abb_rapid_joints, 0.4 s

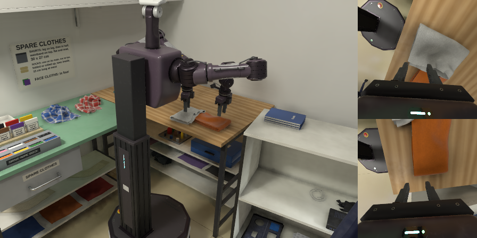R joints 106 59 -116 122 -68 -1 60, 415 -211 933, 9 11 -99, 100 1 9, 42. L joints 104 13 -116 114 -66 0 121, 375 23 907, 7 2 -100, 92 38 7, 50. Torso joints 750. Base. Camera -988 -1050 1661, 69 58 -43, 65 -76 2
T_ROB_R: MoveAbsJ [105.6,58.8,-115.8,122.0,-67.6,-1.3,60.4], vmax, fine, tool0;
T_ROB_R: g_MoveTo 42.4;
T_ROB_L: MoveAbsJ [104.0,13.1,-115.7,113.5,-66.0,0.1,120.6], vmax, fine, tool0;
T_ROB_L: g_MoveTo 49.6;
Set_torso [749.9];
Set_base [0.0,0.0,0.0];

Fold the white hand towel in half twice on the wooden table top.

T_ROB_L: MoveAbsJ [102.0,12.3,-117.5,113.1,-63.7,-1.5,114.6], vmax, fine, tool0;
T_ROB_L: g_MoveTo 45.6;
Set_base [0.0,0.1,0.0];
